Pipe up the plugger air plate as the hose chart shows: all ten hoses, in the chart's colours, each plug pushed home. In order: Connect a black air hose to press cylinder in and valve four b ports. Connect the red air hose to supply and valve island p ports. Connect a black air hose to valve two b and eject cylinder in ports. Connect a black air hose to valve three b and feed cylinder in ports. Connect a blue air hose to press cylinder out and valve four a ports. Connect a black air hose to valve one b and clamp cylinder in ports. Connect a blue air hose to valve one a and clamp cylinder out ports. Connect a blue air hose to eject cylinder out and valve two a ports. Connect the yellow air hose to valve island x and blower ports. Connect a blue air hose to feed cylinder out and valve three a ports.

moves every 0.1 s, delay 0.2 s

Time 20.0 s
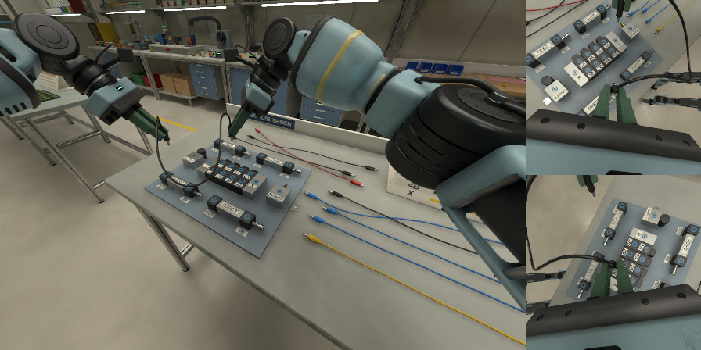C541 R482553360443582494489500599012e557525302 L440553352557582506511500401012e385524276 E499541

hold
hold
hold
R501507500 L501507500
R503517500 L503517501
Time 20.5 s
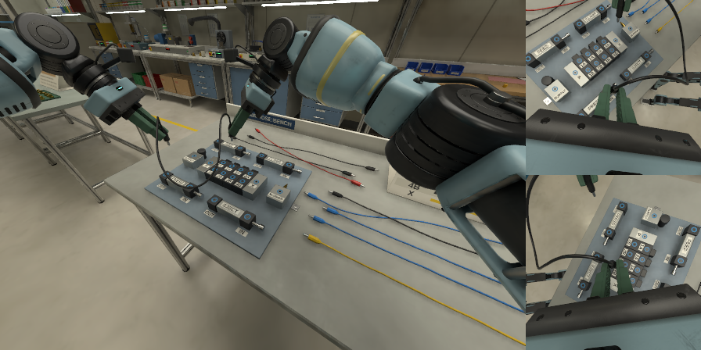C541 R482553360443582494489500599012e557525302 L440553352557582506511500401012e385524276 E499541

R505530501 L505529502500501500500
R507539501499501500500 L506539502
R506542500 L506543501e497517502
R505541500 L505541501e498514502
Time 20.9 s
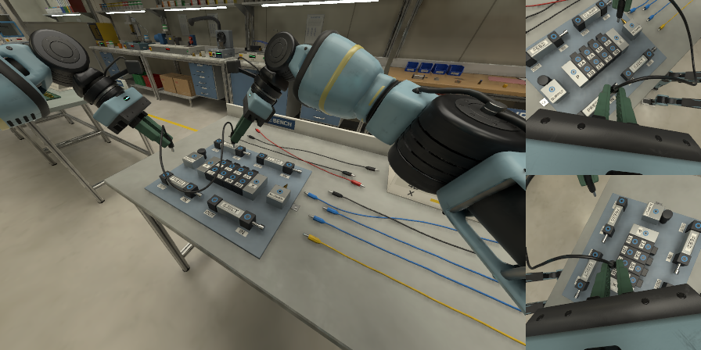C541 R483560360443582494489500599012e561529303 L441560352557582506510500401012e384527277 E499541

R503537500 L503536501e499511501
R501531500 L501531500
R500521500 L500522500
R500514500500501500500e504504499 L500514500
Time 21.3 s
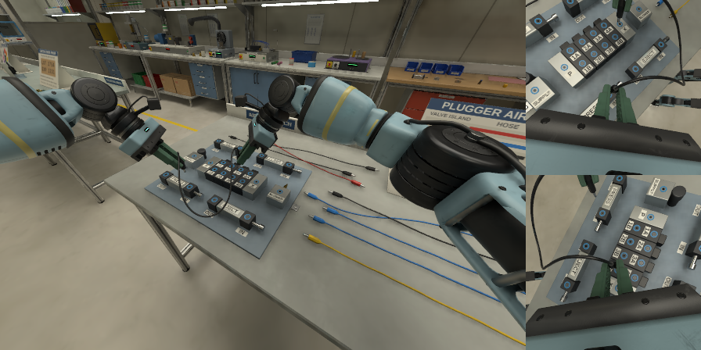C541 R485578360443582494490500599012e566539305 L444578352557582505510500400012e383534278 E499541

R500506500 L500506500
hold
hold
hold
